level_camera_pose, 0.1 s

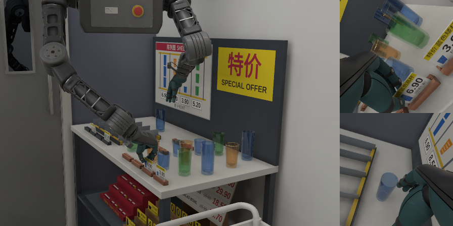R 11 330 1901, -16 97 -18, -24 14 96, 96, tips 15 -12 123, 21 106 124, 4 106 125, -13 107 122. L -84 467 1375, -8 91 41, -88 13 -45, 7, tips 15 -35 124, 24 -57 125, 6 -57 125, -10 -40 66. Base. Camera 519, 0 20 98, 100 -1 0
R503583725484597482476514596096t500500500i500500500m500500500r500500500 L479617594492591541412513455007t500500500i500500500m500500500r500500500 B500500500

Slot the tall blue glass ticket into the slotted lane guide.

R503582725 L479617594492591541412513455000t500497500i500505500m500505500r500500499
